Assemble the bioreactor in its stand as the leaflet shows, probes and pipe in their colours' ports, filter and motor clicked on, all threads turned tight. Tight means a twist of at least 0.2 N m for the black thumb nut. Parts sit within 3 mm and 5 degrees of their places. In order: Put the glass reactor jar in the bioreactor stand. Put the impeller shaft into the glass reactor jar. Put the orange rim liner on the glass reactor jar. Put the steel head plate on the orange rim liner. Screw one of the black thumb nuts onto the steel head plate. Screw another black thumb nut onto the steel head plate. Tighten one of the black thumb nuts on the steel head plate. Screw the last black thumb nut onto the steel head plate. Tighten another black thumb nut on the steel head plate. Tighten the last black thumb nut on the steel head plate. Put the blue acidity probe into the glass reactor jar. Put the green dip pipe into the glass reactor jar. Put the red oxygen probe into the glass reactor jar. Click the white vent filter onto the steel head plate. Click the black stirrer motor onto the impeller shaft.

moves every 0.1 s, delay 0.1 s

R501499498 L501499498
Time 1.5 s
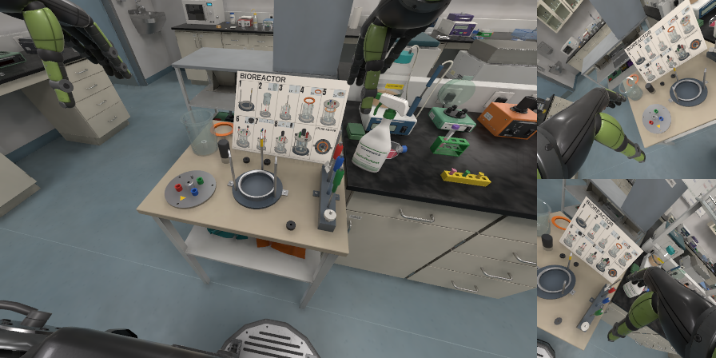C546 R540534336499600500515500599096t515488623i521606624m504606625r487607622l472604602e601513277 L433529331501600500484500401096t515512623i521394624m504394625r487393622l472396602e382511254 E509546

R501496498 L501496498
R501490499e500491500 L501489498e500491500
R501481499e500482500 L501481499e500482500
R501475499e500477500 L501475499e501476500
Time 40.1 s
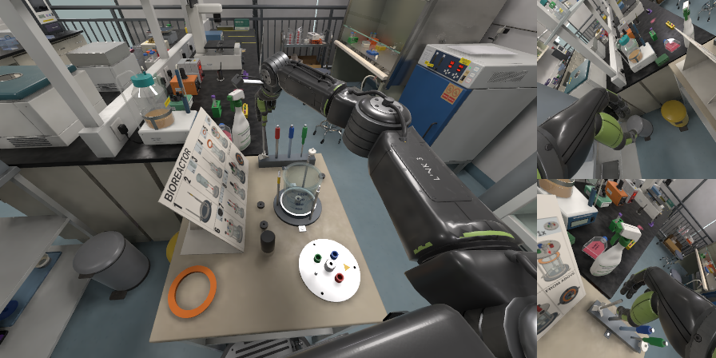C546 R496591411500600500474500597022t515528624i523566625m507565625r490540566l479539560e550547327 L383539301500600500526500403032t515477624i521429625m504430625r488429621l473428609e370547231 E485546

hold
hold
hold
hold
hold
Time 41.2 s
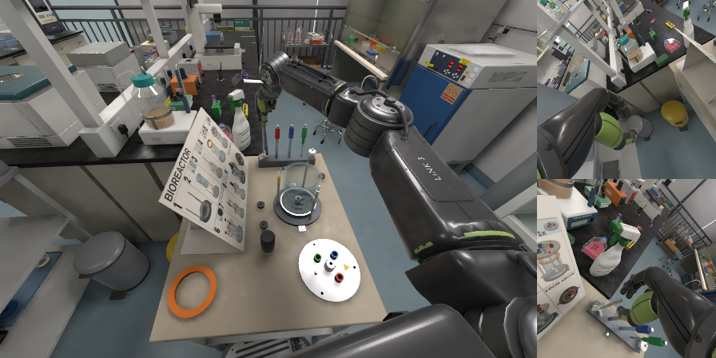C546 R496591411500600500475500597022t515528624i523566625m507565625r490540566l479539560e551547327 L383539301500600500526500403032t515477624i521429625m504430625r488429621l473428609e369547231 E485546

hold
R501500499
R501506502
R501514505
R502520504
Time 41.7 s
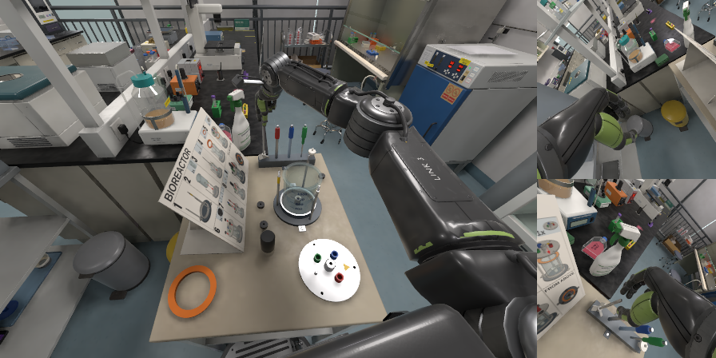C546 R496592412500600500475500597022t515528624i523566625m507565625r490540566l479539560e549549327 L383539301500600500526500403032t515477624i521429625m504430625r488429621l473428609e369547231 E485546

R502523501
R502523499
R502522499e498508500
R502517499
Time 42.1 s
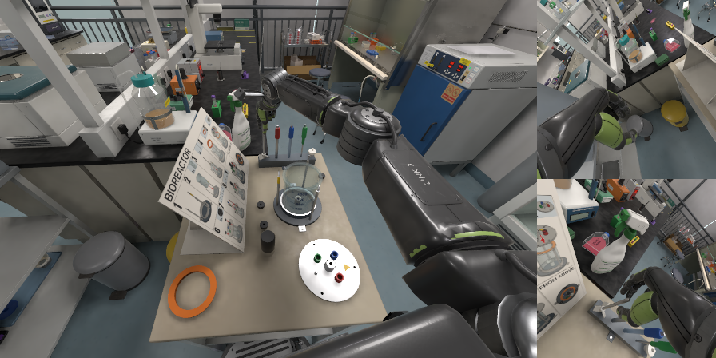C546 R496603413500600500474500597022t515528624i523566625m507565625r490540566l479539560e549554327 L383539301500600500526500403032t515477624i521429625m504430625r488429621l473428609e369547231 E485546

R501510498
R501505498
hold
hold
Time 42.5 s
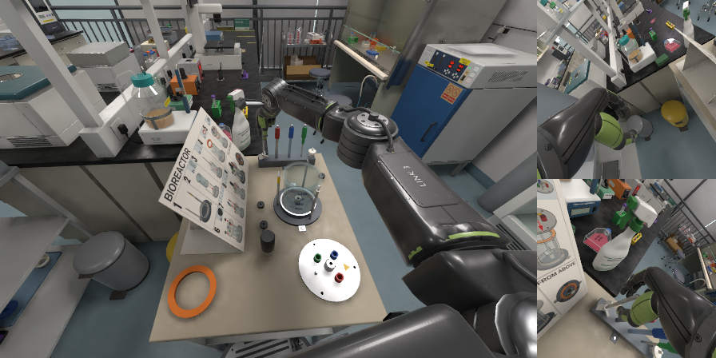C546 R496607413500600500475500597022t515528624i523566625m507565625r490540566l479539560e548555327 L383539301500600500526500403032t515477624i521429625m504430625r488429621l473428609e370547231 E485546

hold
Rt500504500i500495500m500496500
hold
Rt500504500i500495500m500495500
Rt500503500i500495500m500495500
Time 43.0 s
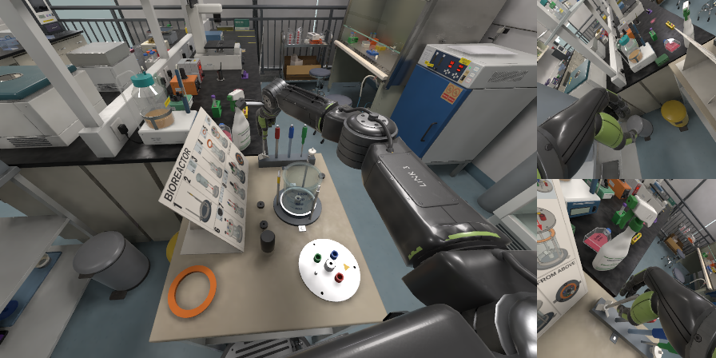C546 R496607413500600500474500597014t515532624i523561625m506561625r490540566l479539560e548555327 L383539301500600500526500403032t515477624i521429625m504430625r488429621l473428609e369547231 E485546

Rt500503500i500495500m500495500
Rt500503500i500495500m500495500
Rt500504500i500495500m500495500
Rt500504500i500495500m500495500
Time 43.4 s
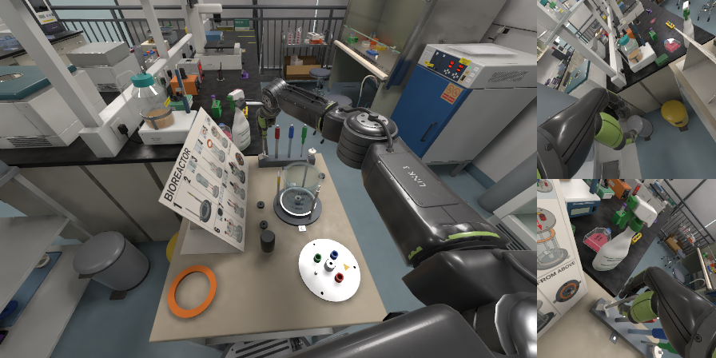C546 R496607413500600500474500597004t515536624i523555626m507555625r490540566l479539560e548555327 L383539301500600500526500403032t515477624i521429625m504430625r488429621l473428609e369547231 E485546

Rt500504500i500495500m500496500
Rt500501500i500499500m500499500
Rt500505498i499497498m499498498r500500498l500500498
Rr500500497
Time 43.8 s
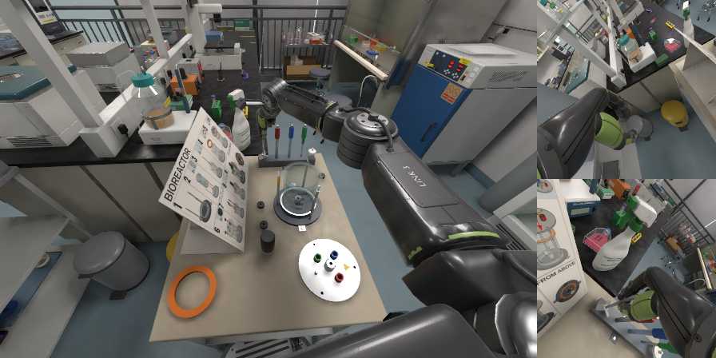C546 R496607413500600500474500597000t515537624i524552626m506552625r490540566l479539560e548555327 L383539301500600500526500403032t515477624i521429625m504430625r488429621l473428609e369547231 E485546

Rt500507498i499496498m500496498r500500497l501500497
Rm500497499r500500497
Rr500500497l501500498
Ri499496499r500500497l500500498
hold
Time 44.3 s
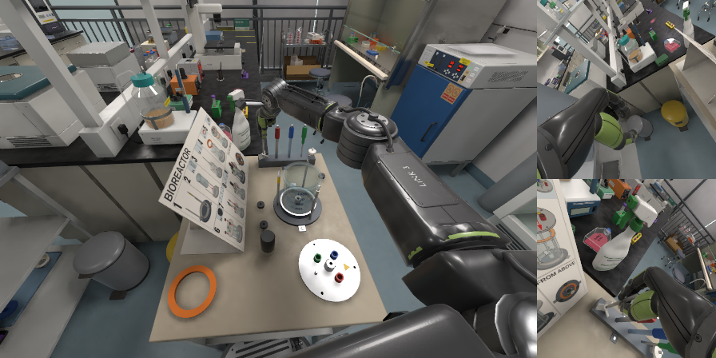C546 R496607413500600500474500597000t515538624i524552625m506551625r490540562l479539556e548555327 L383539301500600500526500403032t515477624i521429625m504430625r488429621l473428609e369547231 E485546

R501493498r500501498l500501498
R501483498
R502474497
R502470495500501500500
